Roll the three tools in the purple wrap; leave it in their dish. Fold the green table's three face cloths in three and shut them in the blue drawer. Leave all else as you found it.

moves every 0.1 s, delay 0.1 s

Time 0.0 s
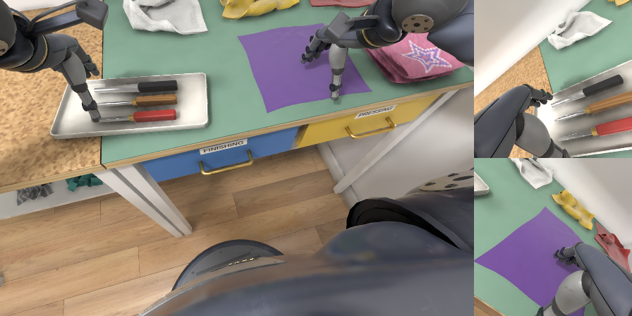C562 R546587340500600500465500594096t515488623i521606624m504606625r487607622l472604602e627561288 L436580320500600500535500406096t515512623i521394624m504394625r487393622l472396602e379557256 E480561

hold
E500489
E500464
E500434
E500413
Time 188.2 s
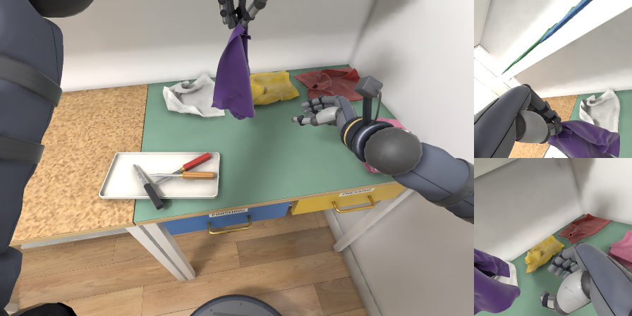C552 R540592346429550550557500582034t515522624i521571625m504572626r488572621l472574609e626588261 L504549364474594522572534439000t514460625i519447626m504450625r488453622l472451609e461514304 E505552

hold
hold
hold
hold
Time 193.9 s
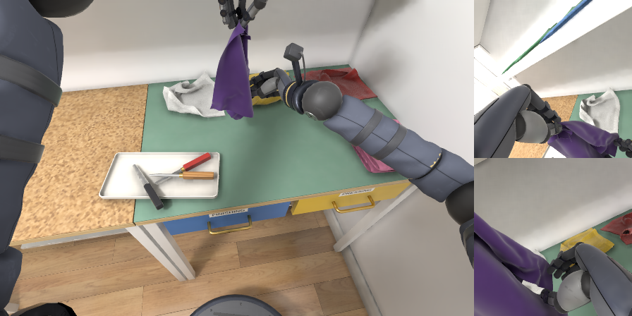C552 R510594373419550530534500594026t515526624i521567626m504568626r488568621l472570609e603588287 L504549364474594522572534439000t514460625i519447626m504450625r488453622l472451609e461514304 E505552

hold
hold
R500500500
hold
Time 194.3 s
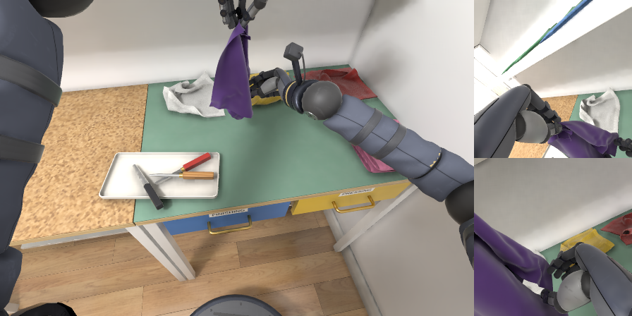C552 R510594373419550530534500594026t515526624i521567626m504568626r488568621l472570609e603588287 L504549364474594522572534439000t514460625i519447626m504450625r488453622l472451609e461514304 E505552

hold
hold
hold
hold
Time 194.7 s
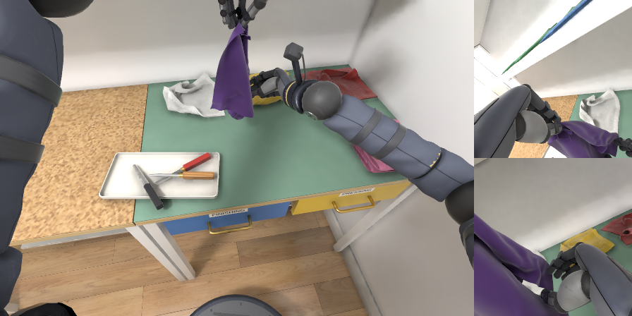C552 R510594373419550530534500594026t515526624i521567626m504568626r488568621l472570609e603588287 L504549364474594522572534439000t514460625i519447626m504450625r488453622l472451609e461514304 E505552

hold
hold
hold
hold
hold
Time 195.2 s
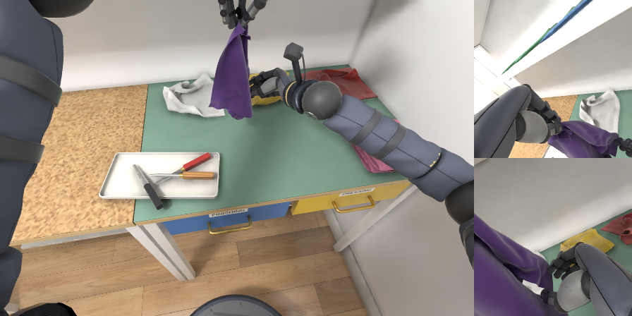C552 R510594373419550530534500594026t515526624i521567626m504568626r488568621l472570609e603588287 L504549364474594522572534439000t514460625i519447626m504450625r488453622l472451609e461514304 E505552

hold
hold
hold
hold
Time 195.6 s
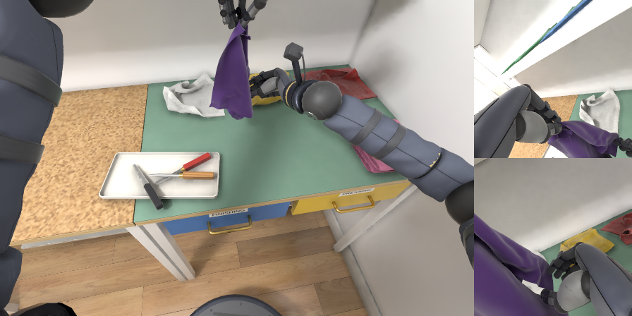C552 R510594373419550530534500594026t515526624i521567626m504568626r488568621l472570609e603588287 L504549364474594522572534439000t514460625i519447626m504450625r488453622l472451609e461514304 E505552

hold
hold
hold
hold
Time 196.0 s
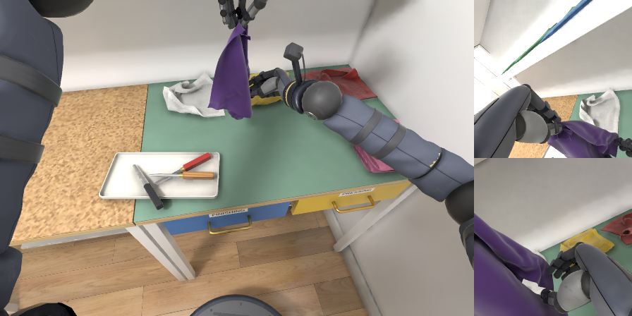C552 R510594373419550530534500594026t515526624i521567626m504568626r488568621l472570609e603588287 L504549364474594522572534439000t514460625i519447626m504450625r488453622l472451609e461514304 E505552

hold
hold
hold
hold
